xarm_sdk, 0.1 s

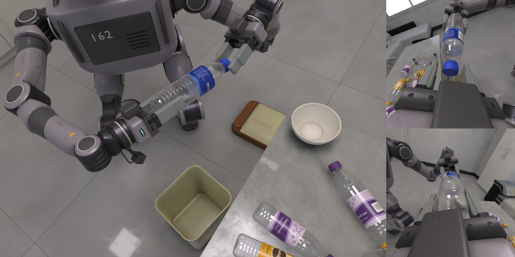R 458 123 818, -51 86 -7, 75 48 45, 62. L 371 273 799, 63 -72 -28, -75 -49 -45, 56. Camera 883 156 1346, -54 0 -84, 18 98 -11
right.set_servo_cartesian([458.3, 123.0, 817.9, 99.3, -62.8, -157.5])
right.set_gripper_position(562)
left.set_servo_cartesian([371.1, 273.3, 798.6, -122.0, -58.3, -110.6])
left.set_gripper_position(507)

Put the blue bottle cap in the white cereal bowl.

right.set_servo_cartesian([458.2, 123.1, 818.0, 99.1, -62.8, -157.4])
right.set_gripper_position(521)
left.set_servo_cartesian([370.2, 274.3, 799.0, -107.6, -62.1, -127.1])
